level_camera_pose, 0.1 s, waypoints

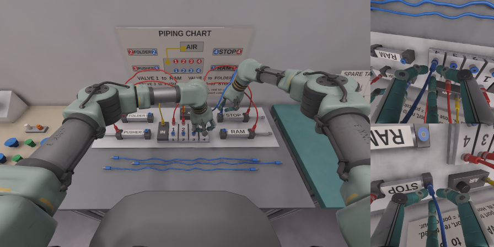R 193 561 570, -22 96 14, -79 -26 55, 19, tips 0 -18 147, 15 9 147, -15 9 146. L 86 560 442, 22 96 15, -79 27 -56, 19, tips 0 18 147, 15 -9 146, -15 -9 146. Base. Head 0 50. Camera 670, 0 77 64, 100 0 0
R548640393478596514421474555019t500500500i500500500m500500500 L522640360522596515421527444019t500500500i500500500m500500500 B500500500 E500500

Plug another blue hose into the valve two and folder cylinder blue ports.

R549640392477596515421473555021t500499500i501501500m499500500 L521640360522596516421527444021t500501500i501499500m499500500
